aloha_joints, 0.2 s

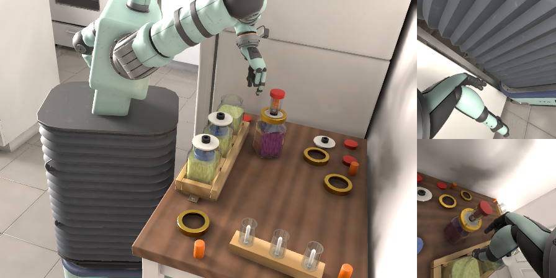R joints 136 52 -105 123 -116 122 -62, 409 -150 1004, -1 -1 -100, 30 -96 0, 25, tips 13 13 105, 13 66 105, 5 37 62. L joints -44 24 -6 97 96 -40 -96, 53 286 513, 0 0 -100, -65 76 0, 81, tips 13 10 103, 18 -89 104, 3 -89 105. Torso joints 181. Base. Camera 183 -1212 1521, 9 83 -55, 100 -5 8
[-0.760, 0.414, -0.101, 1.698, 1.673, -0.698, -1.673, 1.00, 0.013, 0.010, 0.103, 0.018, -0.089, 0.104, 0.003, -0.089, 0.105, 2.379, 0.913, -1.839, 2.150, -2.031, 2.124, -1.089, 0.31, 0.013, 0.013, 0.105, 0.013, 0.066, 0.105, 0.005, 0.037, 0.062, 0.181, 0.000, 0.000, 0.000]

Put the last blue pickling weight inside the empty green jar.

[-0.760, 0.414, -0.101, 1.698, 1.673, -0.698, -1.672, 1.00, 0.013, 0.010, 0.103, 0.018, -0.089, 0.104, 0.003, -0.089, 0.105, 2.363, 0.890, -1.839, 2.151, -2.111, 1.993, -1.209, 0.31, 0.013, 0.013, 0.104, 0.013, 0.066, 0.105, 0.006, 0.037, 0.062, 0.181, 0.000, 0.000, 0.000]
